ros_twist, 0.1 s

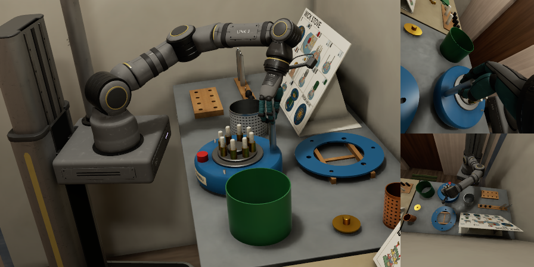R 507 -72 150, 0 0 -100, -50 -87 0, 11, tips 12 27 104, 21 50 105, 5 50 105. Base. Camera 541 -1245 734, -17 87 -46, 99 13 -10

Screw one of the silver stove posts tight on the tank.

twist: {linear: {x: -0.004, y: -0.001, z: -0.002}, angular: {x: -0.02, y: -0.01, z: 0.69}}
gripper: {position: 0.009}
thumb: {thumb_x: -0.010, thumb_y: -0.022, thumb_z: 0.001}
index: {index_x: 0.000, index_y: 0.023, index_z: 0.000}
middle: {middle_x: 0.000, middle_y: 0.022, middle_z: -0.001}
cmd_vel: {linear: {x: 0.000, y: 0.000}, angular: {z: 0.00}}
